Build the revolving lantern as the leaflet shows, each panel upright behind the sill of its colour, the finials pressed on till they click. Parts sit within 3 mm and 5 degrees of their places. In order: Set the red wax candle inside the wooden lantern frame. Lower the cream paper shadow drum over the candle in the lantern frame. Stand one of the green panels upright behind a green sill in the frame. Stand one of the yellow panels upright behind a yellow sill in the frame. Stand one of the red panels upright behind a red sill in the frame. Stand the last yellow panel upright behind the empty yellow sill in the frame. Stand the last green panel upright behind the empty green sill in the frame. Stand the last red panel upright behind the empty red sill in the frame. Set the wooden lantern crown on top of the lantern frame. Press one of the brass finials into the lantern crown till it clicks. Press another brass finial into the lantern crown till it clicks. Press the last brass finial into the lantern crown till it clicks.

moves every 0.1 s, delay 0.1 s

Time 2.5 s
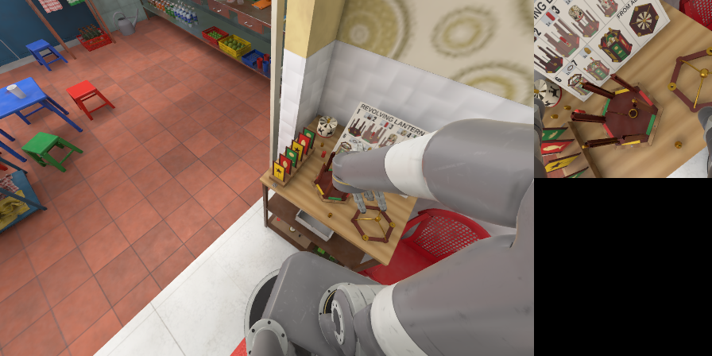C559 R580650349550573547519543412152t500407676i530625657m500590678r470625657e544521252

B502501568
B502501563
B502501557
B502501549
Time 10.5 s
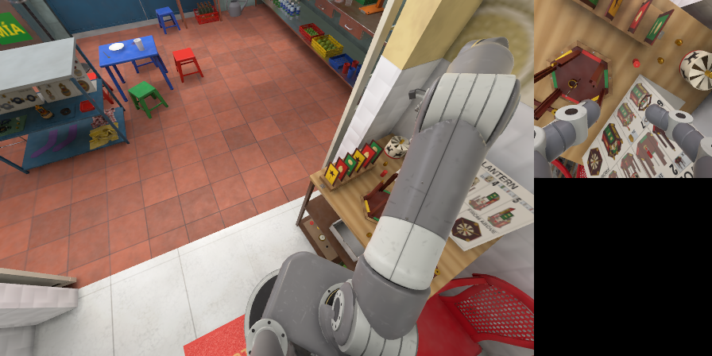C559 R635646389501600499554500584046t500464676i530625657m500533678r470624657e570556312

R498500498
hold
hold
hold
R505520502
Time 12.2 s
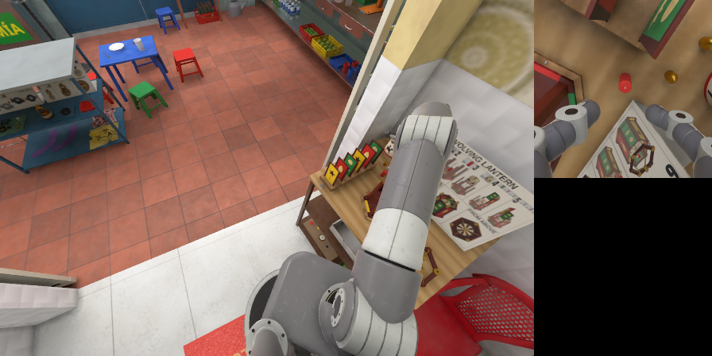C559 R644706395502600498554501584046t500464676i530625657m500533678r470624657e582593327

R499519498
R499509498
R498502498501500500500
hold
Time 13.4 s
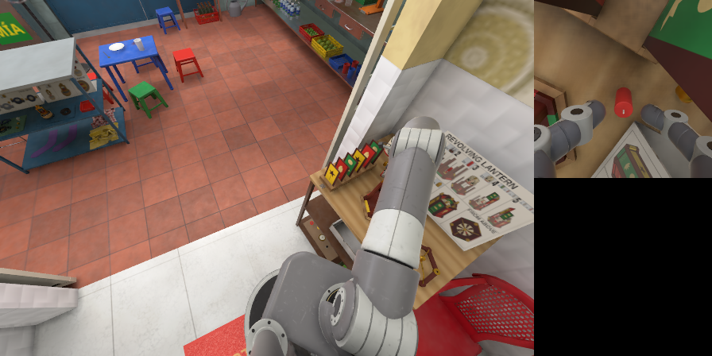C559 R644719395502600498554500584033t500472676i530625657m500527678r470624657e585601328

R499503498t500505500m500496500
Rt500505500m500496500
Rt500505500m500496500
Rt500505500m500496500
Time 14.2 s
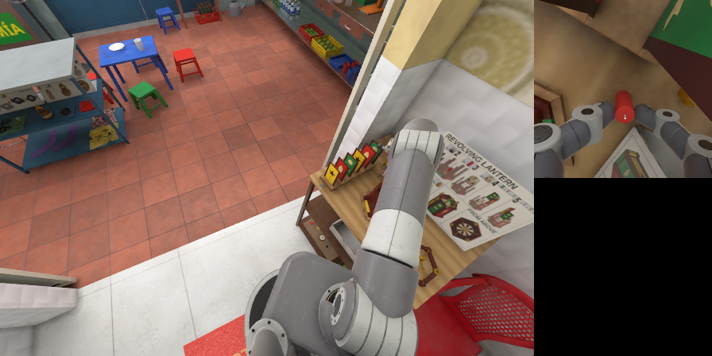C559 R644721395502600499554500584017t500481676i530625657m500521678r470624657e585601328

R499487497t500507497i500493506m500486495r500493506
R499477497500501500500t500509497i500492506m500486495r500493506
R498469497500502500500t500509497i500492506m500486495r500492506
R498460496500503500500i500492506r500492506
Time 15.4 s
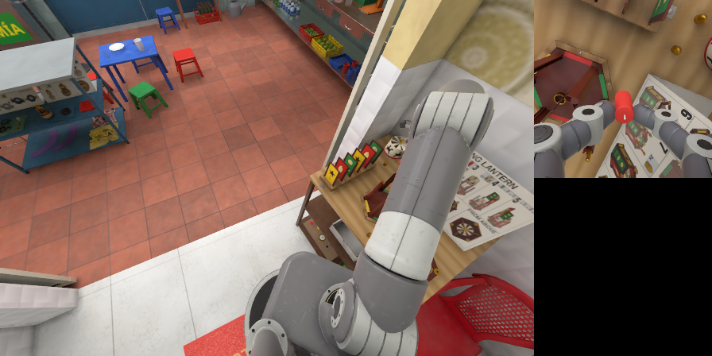C559 R642675382500600498567502574014t500481675i530599674m500519677r470600674e574563316

R491479456499506501500i500496502
R490487453498505501500
R490493452498505501500
R490499453498505501500
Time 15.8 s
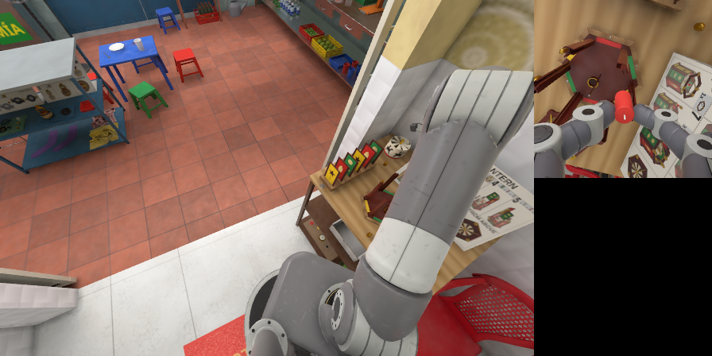C559 R638667363499600497573503569014t500481675i530595676m500519677r470597676e569548305

R490504456498504501500
R493512466
R495517478499502500500
R497519489
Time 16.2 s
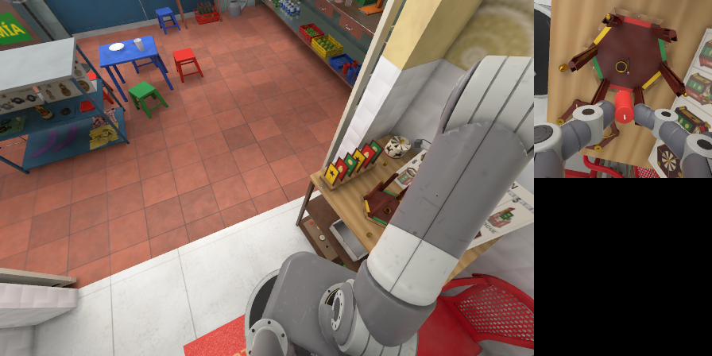C559 R635670346498600496576504565014t500481676i530594677m500519677r470597676e568544300

R499516496
R499509498
R499503499
hold
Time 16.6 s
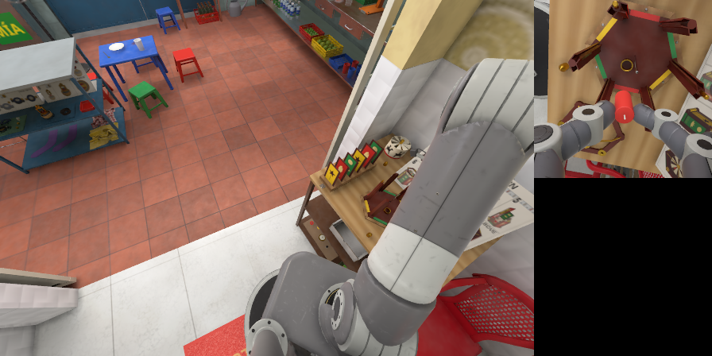C559 R635675345498600495577505564014t500481676i530594677m500519677r470597676e568545301

hold
R499506499
R499512499
R499519500
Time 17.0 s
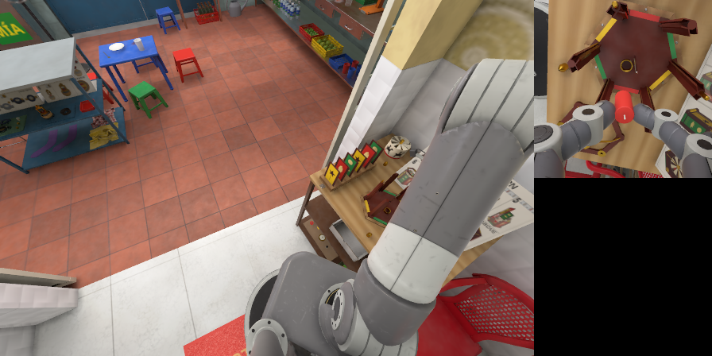C559 R635677345498600495577505564014t500481676i530594677m500519677r470597676e569546303

R499524500
R499528500e510523520
R499530499e510525521
R499531499e511525519
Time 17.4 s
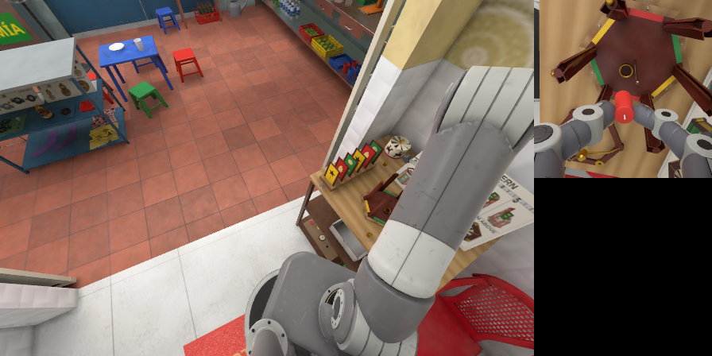C559 R635690345497600495577505564014t500481676i530594677m500519677r470597676e572553308

R499530499e512525517
R499530498e512525517
R499530499e512526516
R499529499e512526515
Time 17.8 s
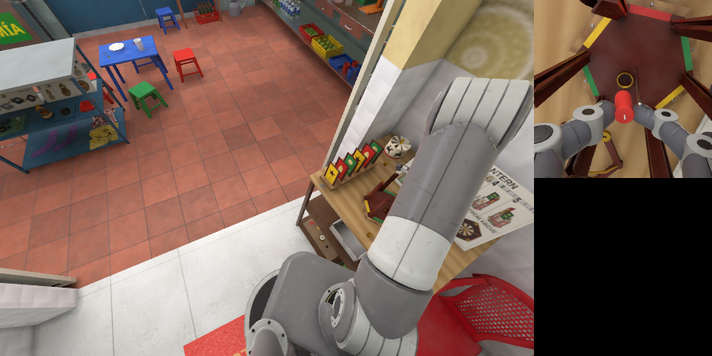C559 R635702345497600495577505564014t500481676i530594677m500519677r470597676e576560313

R499526498e510525514
R499519499501500500500
R498514499
R499507499
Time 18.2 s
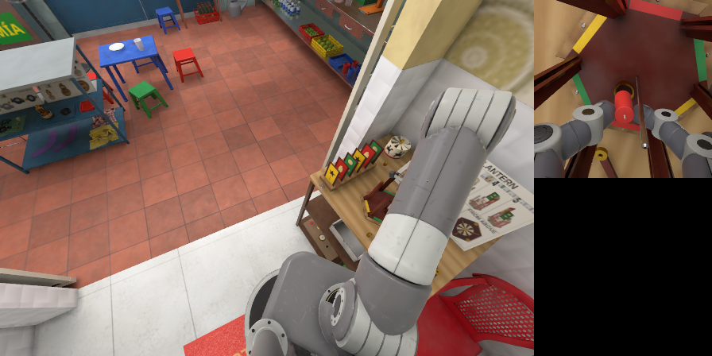C559 R634712345497600495577505564014t500481676i530594677m500519677r470597676e580566316

hold
hold
R499500498
hold
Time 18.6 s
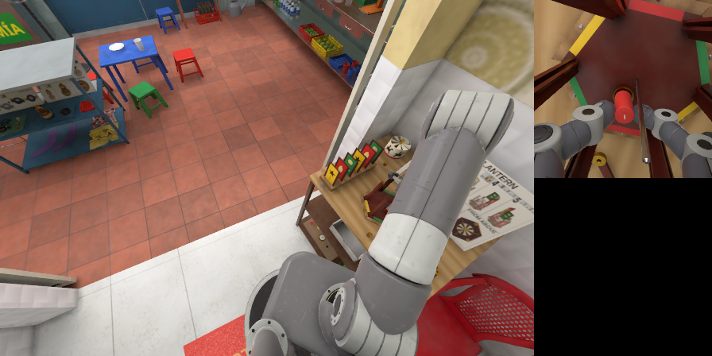C559 R634713345497600496577505564014t500481676i530594677m500519677r470597676e580566316

R500502498
R500503498
R500504498
R500504499
R499505499
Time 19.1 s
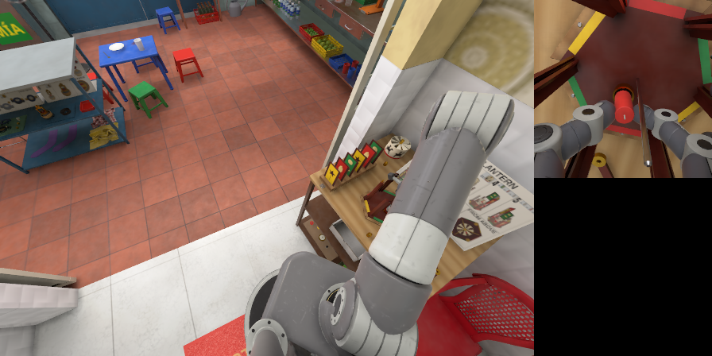C559 R635714345497600495577505564014t500481676i530594677m500519677r470597676e581567316

R499505499
R499504499
R499504499
R499504499
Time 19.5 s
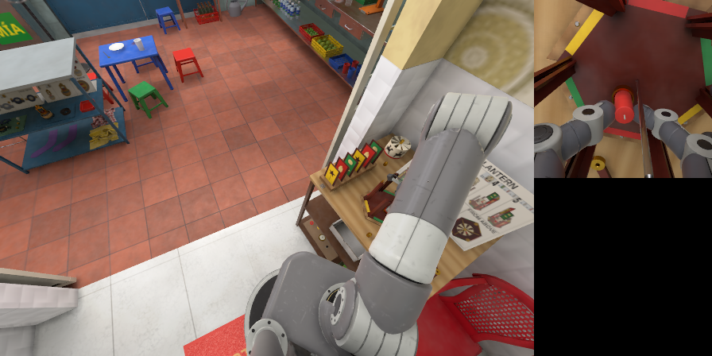C559 R635716345497600495577505564014t500481676i530594677m500519677r470597676e581568316

R499504499
R499504499
R499504499
R499500499
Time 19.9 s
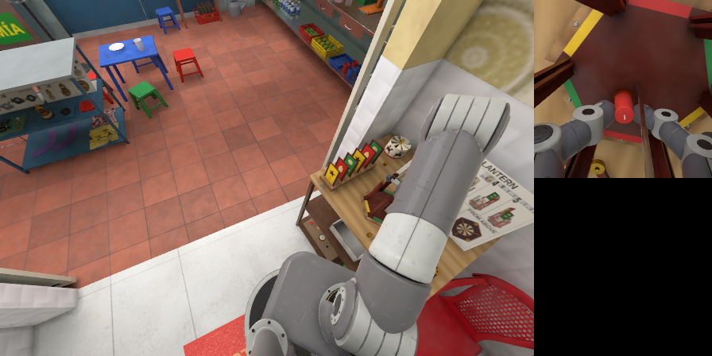C559 R635717345497600496577505564014t500481675i530594677m500519677r470597676e582569317

hold
hold
hold
hold
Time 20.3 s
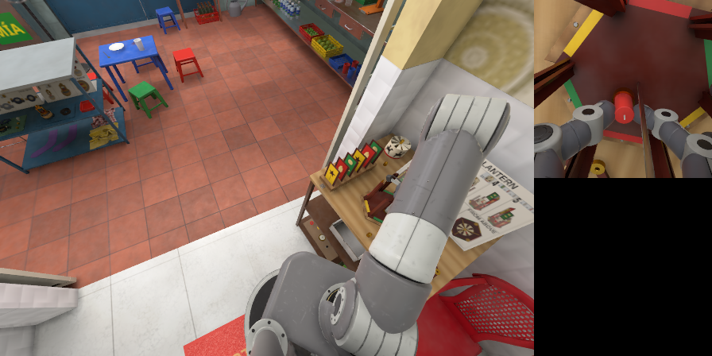C559 R635717345497600496577505564014t500481676i530594677m500519677r470597676e582569317

hold
Rt500508497m500488496
R499498499t500504499m500495499
R500493499t500499500m500501500
R500487499t500498500m500501500
R499478499t500497500m500502500
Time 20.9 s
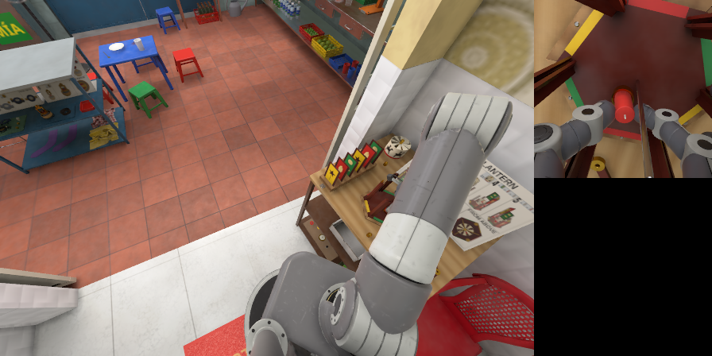C559 R635713345497600496577505564018t500480676i530594677m500521678r470597676e581566316

R498469499t500496500m500503500
R499460499t500489500i500511494m500510500r500510494
R500454499t500488500i500517491r500516490
R499451499i500520488r500520487
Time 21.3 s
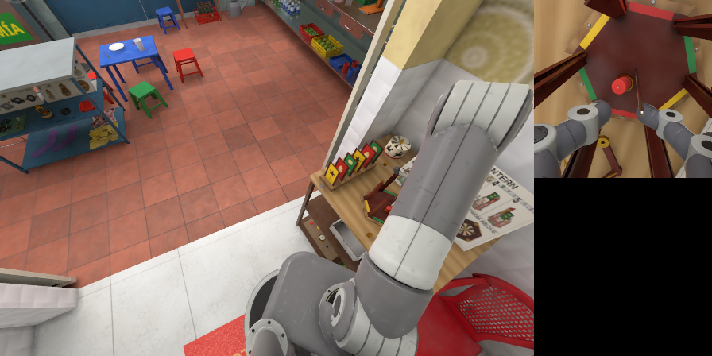C559 R635697345498600496577504564033t500472676i530602673m500528678r470604672e575556310

R499451498i500516490r500516489
R499451499i500514489r500512491
R500451500500501500500i500511492r500508494
R500451500501503500500i500507494r500505496
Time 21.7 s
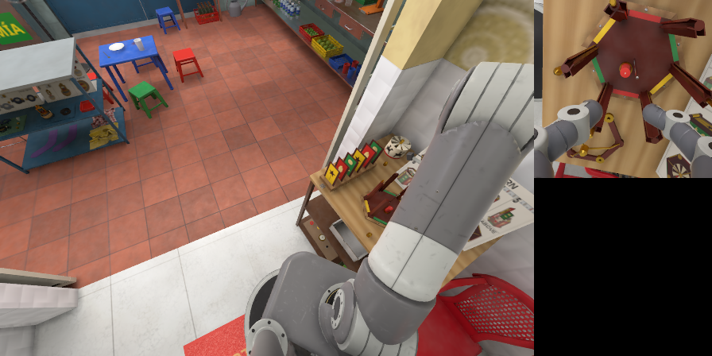C559 R635675345498600497577504563041t500467676i530621660m500531678r470622660e569545301

R500451500502504500500i500504497r500503497
R501451501503504499500r500501499e491491490
R501451504504505499500e492492492
R501452507504506499500e495494493
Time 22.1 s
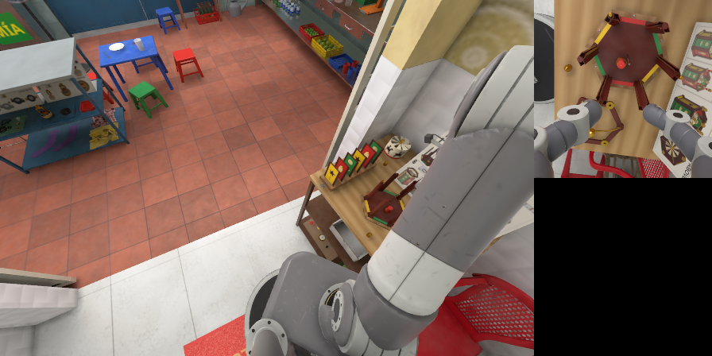C559 R635653346499600502582499558041t500466676i530625657m500531678r470625657e563536291

R503452508505506499500e498497495
R505454511505506500500
R506454515505506500500
R507458520506506499500
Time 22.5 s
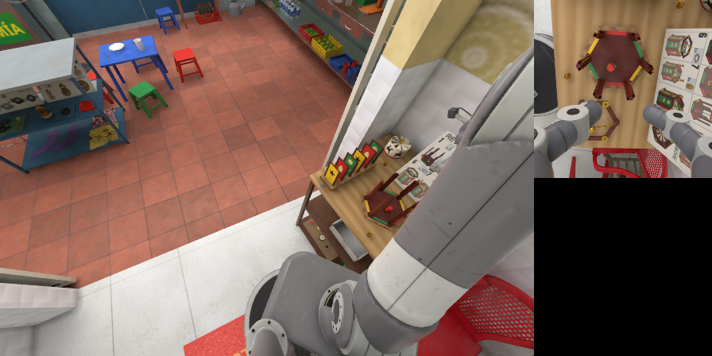C559 R638631352501599510587494549041t500466676i530625657m500531678r470625657e560532284

R509461525506507499500
R511467530506507500500
R514474535506507500500
R515482540507507500500
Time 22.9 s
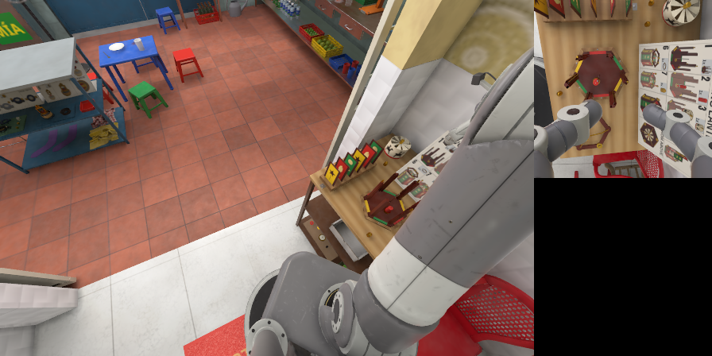C559 R643616366503598519591490539041t500466676i530625657m500531678r470625657e562534287

R515489542508507500500
R516497543508508500500
R518504543508508500500
R518510543508507500500
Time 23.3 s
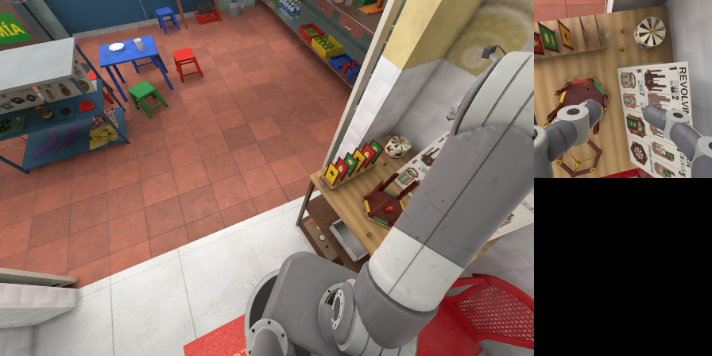C559 R651613386505596528595487527041t500466676i530625657m500531678r470625657e570543298

R516514542509507500500
R516518541509508500500
R516522539509508500500
R515527537509507500500
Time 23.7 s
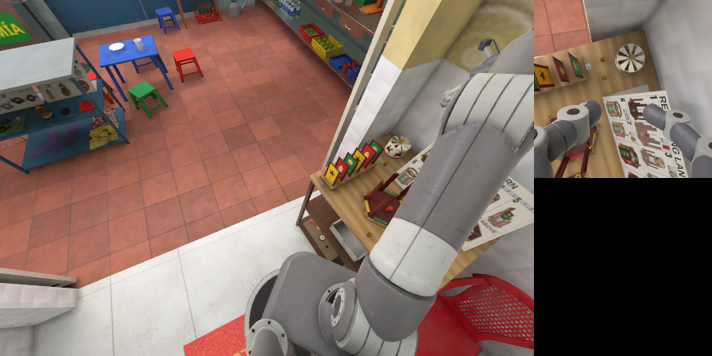C559 R658620405507592538598486514041t500466676i530625657m500531678r470625657e578556308

R513531534509507500500
R512534531509507501500
R511538528509507501500
R511542524509507501500
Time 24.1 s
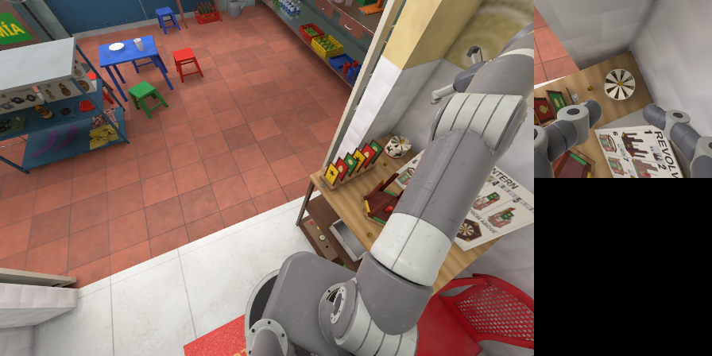C559 R664634420510588547599488503041t500466676i530625657m500531678r470625657e585568315

R509544520509507501500
R507546517509507501500
R506548514508506501500e513542514
R505550511508506502500e512543513
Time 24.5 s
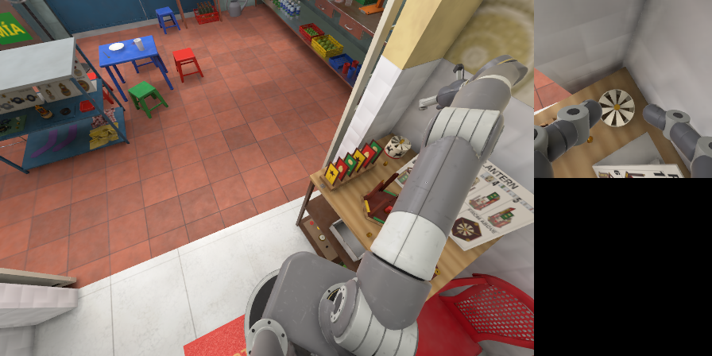C559 R668656431512582556599492491041t500466676i530625657m500531678r470625657e588579319

R504550508508506502500
R505551505507506501500i500502498
R506553503506505502500
R506555502506504503500
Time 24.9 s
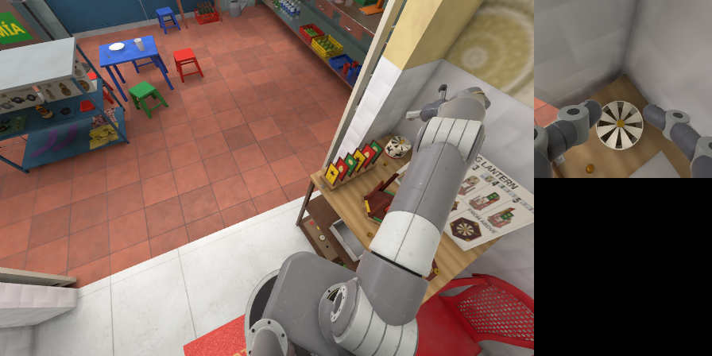C559 R669674435516577562598494482041t500466676i530625657m500531678r470625657e591587322

R506554500506503504500i500501499
R506548498505502504500
R505541496504501504500
R505532496i500500499
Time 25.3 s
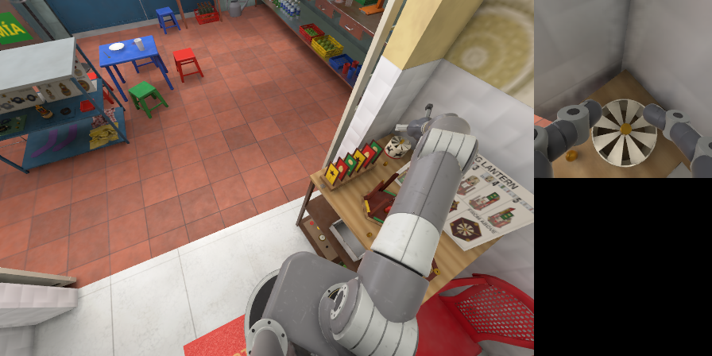C559 R669694436519572566597497476041t500466676i530624657m500531678r470625657e596597322

R504523496
R504512496501498503500i500502498
Ri500502497
Ri500502497
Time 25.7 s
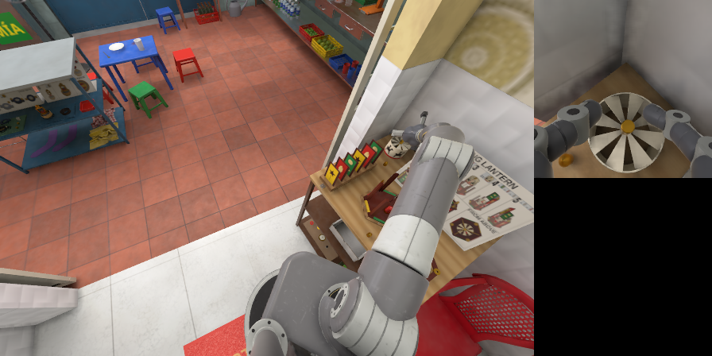C559 R669699436518572567597498476041t500466676i530622659m500531678r470625657e598601322

hold
R503502495i500503496
R504498493500498503500i500504496
R505494491i500504495
R506493489500497503500i500506493
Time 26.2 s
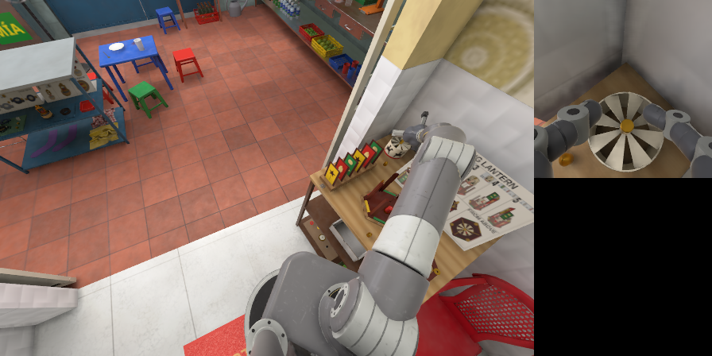C559 R670699435517572567597499476041t500466676i530619662m500531678r470625657e598600321

R507496489i500508491
R506503491i500511488
R505509493501499501500i500513486
R505509494i500515484
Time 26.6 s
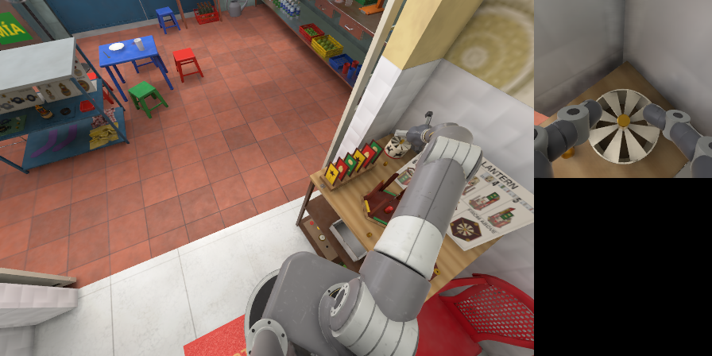C559 R671699433514572568598501478041t500466676i530619662m500531678r470625657e600600320

R505505494i500514484
Ri500515483
Ri500516482
R506500494i500516482
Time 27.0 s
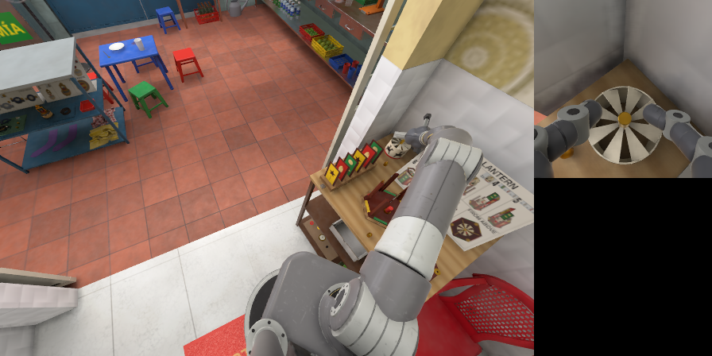C559 R670700433514572568598501478041t500466676i530622659m500531678r470625657e601601320

R507496494500500501500i500515482
R508491494i500516481
R508490494500500500500i500515481
Ri500513483
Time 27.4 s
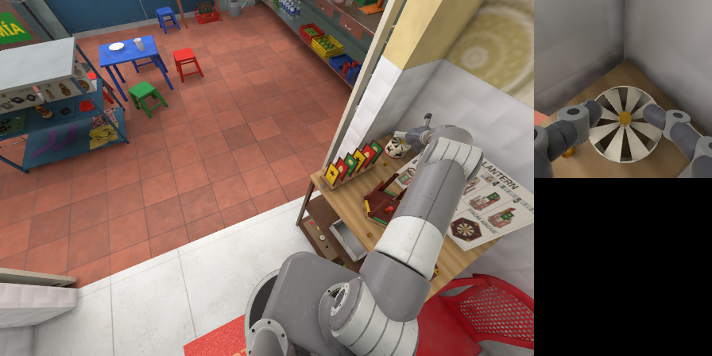C559 R670698433514572567597503477041t500466676i530626656m500531678r470625657e600599319

R508501495500499498500i500513483
R508507495i500513483
R507506494i500513483
Ri500512484
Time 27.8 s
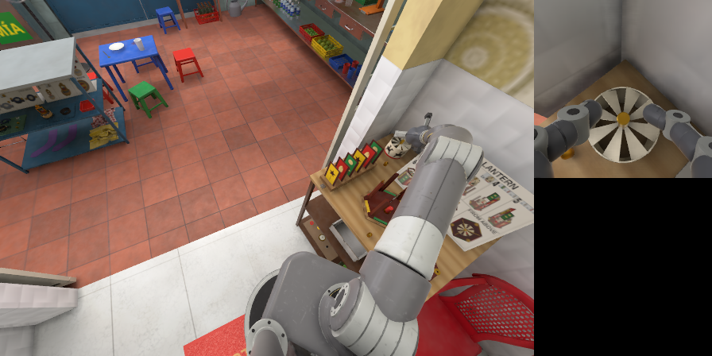C559 R671699433517572567597500476041t500466676i530630651m500531678r470625657e600600320

Ri500510486
Ri500510486
R508501494t500504500i500502497m500496500
R508504494t500505500i500497503m500495500
R508508494i500495505m500495500
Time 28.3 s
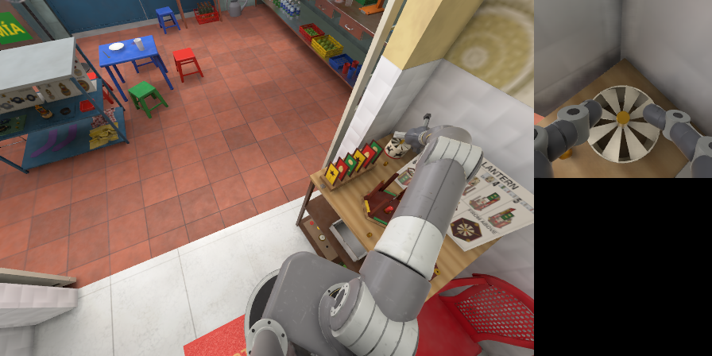C559 R671700433517572567597499476039t500468676i530629652m500530678r470625657e600600320

R507514495t500505500m500495500
R506516496t500505500m500495500
R505514496t500505500m500495500
R505513496t500505500m500495500
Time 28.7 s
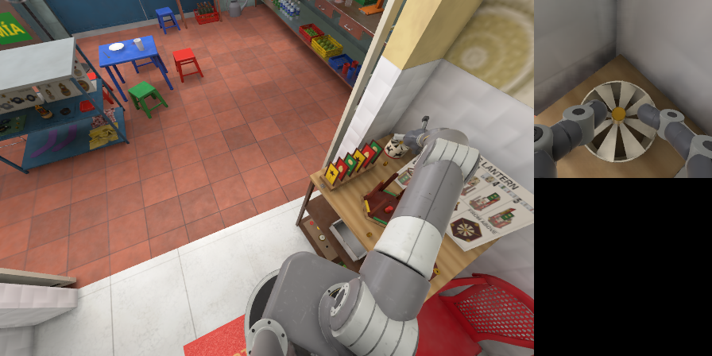C559 R672703433520572567596498474026t500474676i530626656m500523678r470625657e600602321

R505513494t500505500m500495500
R505515491t500505500m500495500
Rt500505500m500495500
R507518486t500505500i500497503m500495500
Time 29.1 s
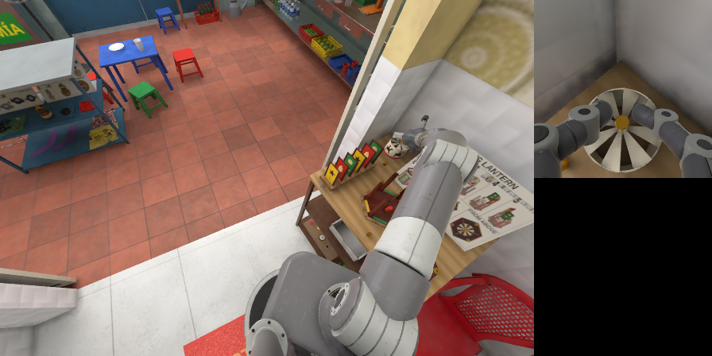C559 R671702436520570569595502470015t500479676i530628654m500517678r470625657e601603321

Rt500505500m500495500
Rt500505500m500495500
Rt500505500m500495500
R507518484t500505500m500495500
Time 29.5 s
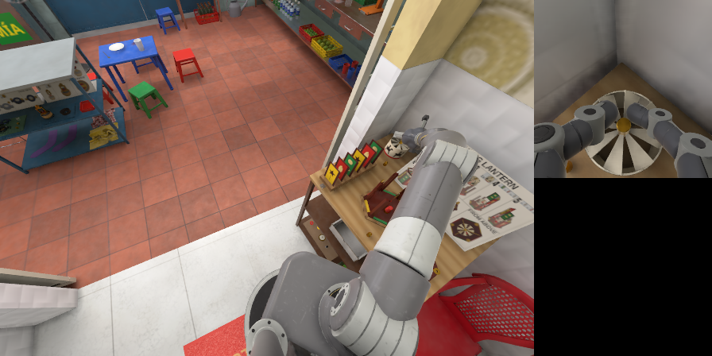C559 R671702436520569569595503469005t500484676i530628653m500512678r470625657e600603321

R507513484t500505500m500495500
R507505485t500505500
R506491487t500501500m500497499
R504476490t500504498i500498502m500492496r500497503
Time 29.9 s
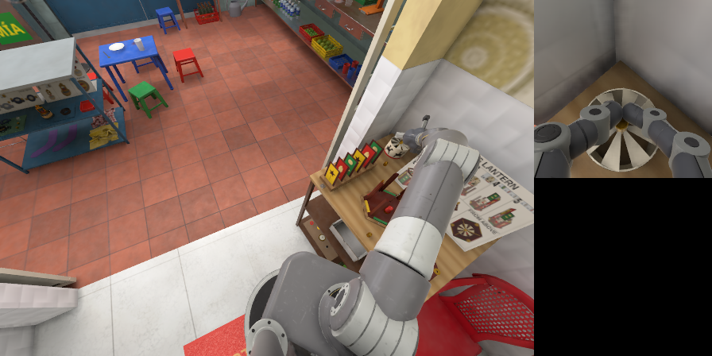C559 R672701434520571568595501470000t500488676i530623659m500509679r470625657e600600320

R503460493t500503498i500498501m500493497r500494505
R503448494i500498502r500493506
R502446493t500503499i500499500e491489503
R500448491i500496503r500495504
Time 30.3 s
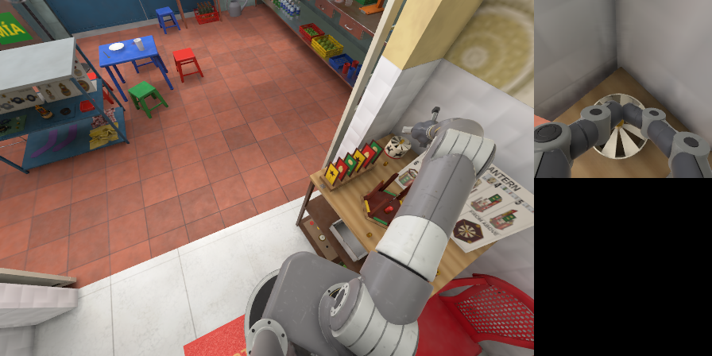C559 R672681431516572568597502475000t500488676i530617664m500508678r470618663e596587318

R498449490i500497502r500496503
R497450487t500503499i500495504m500495498
R495450485r500498501
R494451483i500497502r500498501
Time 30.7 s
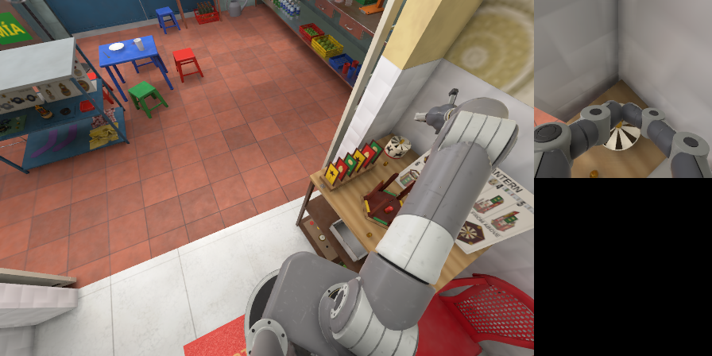C559 R671658427516572568597501477000t500488676i530613667m500508678r470614666e591572314

R492452481t500502499i500499500m500496498r500498501
R491454479r500497502
R490455476499501500500i500499500
R489456474499502500500
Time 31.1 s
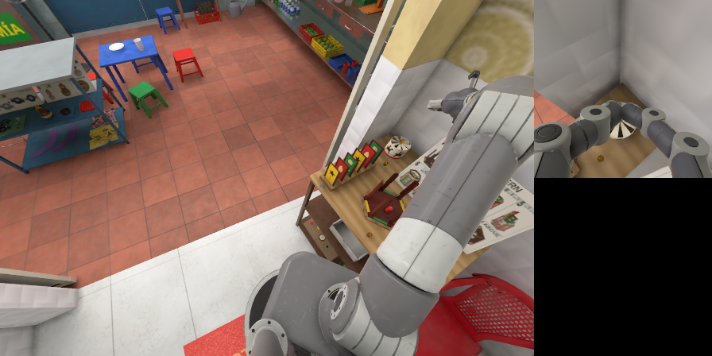C559 R667638419516572568597501476000t500488676i530611667m500508678r470611668e584556306

R487458471499503500500
R486461468499503501500
R485464465499503501500i500501500
R485467463499504500500
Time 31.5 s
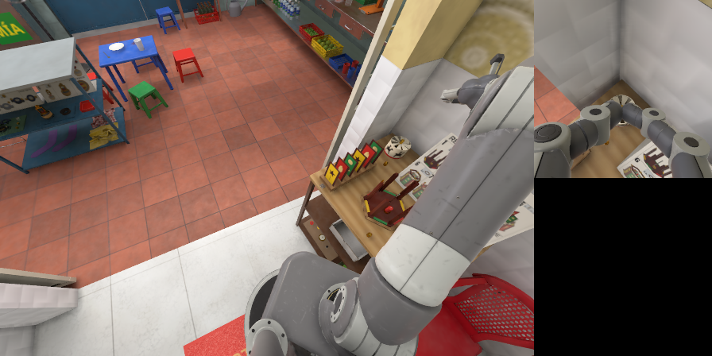C559 R662622407518572567596501472000t500488676i530610668m500508678r470610668e574542294

R483470461499504500500
R481473459499504500500t500502499
R480477457499504501500
R480481455499504501500
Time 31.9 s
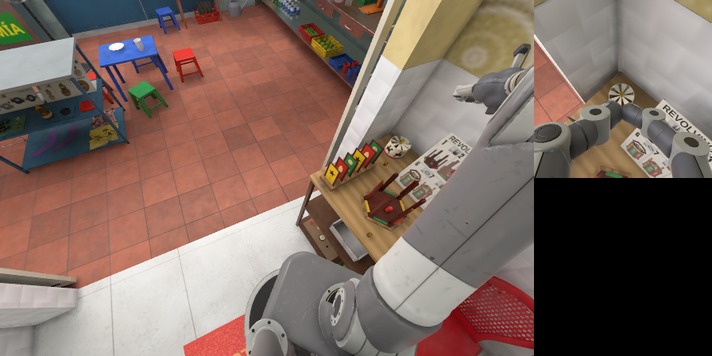C559 R654608388523572565594501465000t500488676i530611668m500508678r470610668e563530279

R479487453499504500500m500497499
R479493452498504500500
R479504453498504500500t500501499
R479516456499504500500
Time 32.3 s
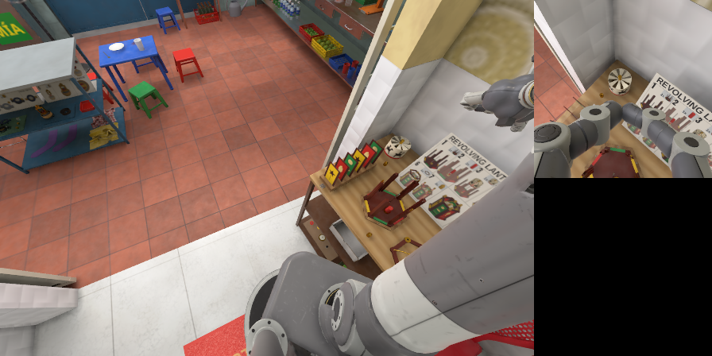C559 R647604371527573563592501460000t500488676i530611668m500508678r470610668e554523259

R482529462499504501500
R485538468499504501500t500502499
R488544477500504500500
R490545483500504500500
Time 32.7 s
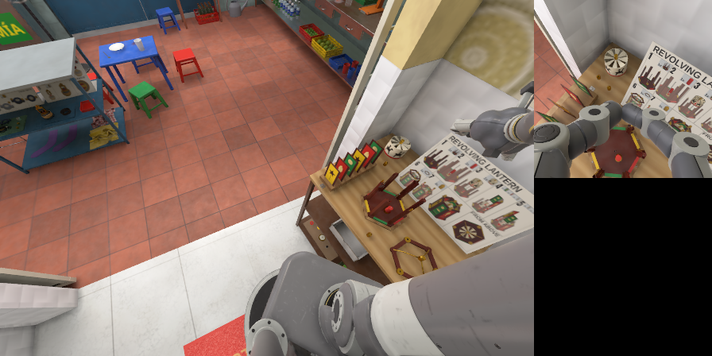C559 R640617355531573562589501454000t500487675i530611668m500508678r470610668e552521250

R493540487499504500500
R496533491
R496530493500502500500
R497530494500502500500
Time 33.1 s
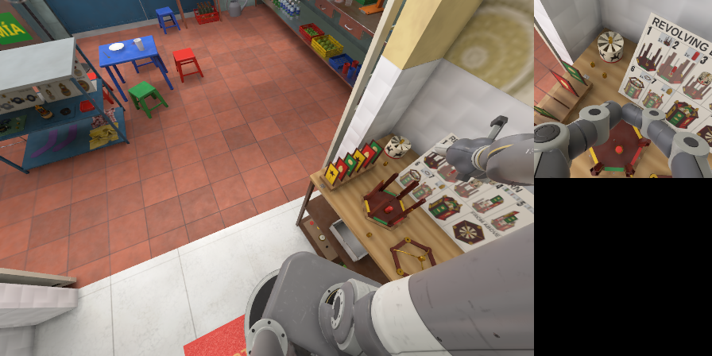C559 R638634351534573560587501450000t500487675i530611668m500508678r470610668e554522256

R497530495500502500500
R497530497501502500500e510509538
R497531497500502500500m500496498e506512544
R497538498500502499500e506517553
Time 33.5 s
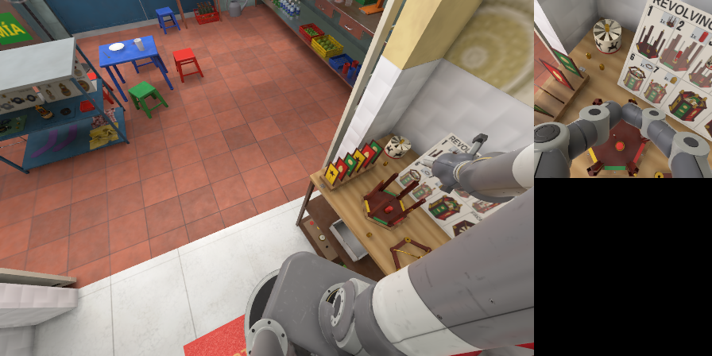C559 R637647349535573559585502447000t500487675i530611668m500508678r470610668e556525266

R497547498e509524563
R499551498
R499551498500501499500m500497499
R498546498
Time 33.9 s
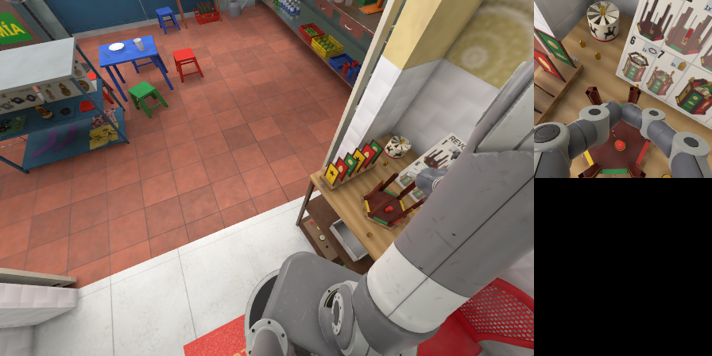C559 R637667349536573558584501446000t500487675i530611668m500507678r470610668e559535290

R498540498
R498531499
R499522499
R499511498
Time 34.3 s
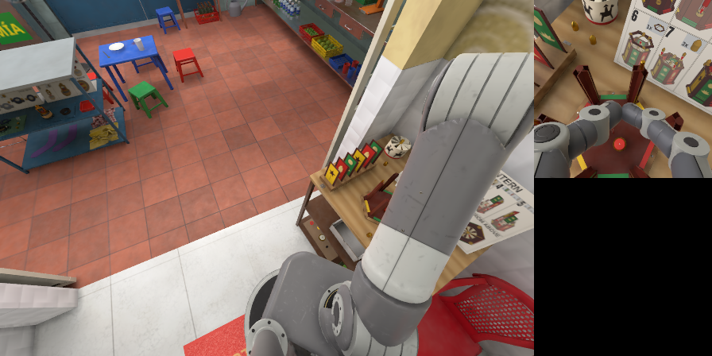C559 R637684349537573558584500446000t500487675i530611668m500508678r470610668e562546305

hold
hold
hold
R499495499
